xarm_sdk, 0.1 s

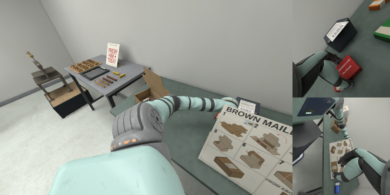R 319 -197 371, 14 -1 -99, 12 99 1, 27, tips 13 20 104, 18 59 105, 3 59 105. L 591 415 14, 0 0 -100, -84 -54 0, 55, tips 13 -4 105, 18 -72 106, 3 -73 105. Base. Head 78 39. Camera 64 84 603, 10 76 -64, 97 -21 -10
right.set_servo_cartesian([318.6, -197.1, 370.8, 179.7, 7.9, 172.9])
right.set_gripper_position(281)
right.move_thumb(13.0, 19.9, 103.9)
right.move_index(18.3, 59.2, 105.1)
right.move_middle(3.4, 59.1, 105.2)
left.set_servo_cartesian([590.8, 415.1, 14.2, 179.9, 0.1, -57.4])
left.set_gripper_position(585)
left.move_thumb(13.0, -4.0, 104.7)
left.move_index(17.9, -71.6, 105.8)
left.move_middle(3.3, -72.6, 105.4)
base.move(0.0, 0.0, 0.0)
head.move(78.1, 38.9)

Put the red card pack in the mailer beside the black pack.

right.set_gripper_position(286)
right.move_thumb(13.1, 19.8, 104.0)
right.move_middle(3.4, 59.0, 105.3)
left.set_servo_cartesian([590.6, 414.5, 17.5, 179.9, 0.1, -57.4])
left.set_gripper_position(553)
left.move_thumb(13.0, -8.0, 104.7)
left.move_index(17.9, -71.6, 104.8)
left.move_middle(3.3, -70.6, 105.4)
base.move(0.0, 0.3, 0.0)
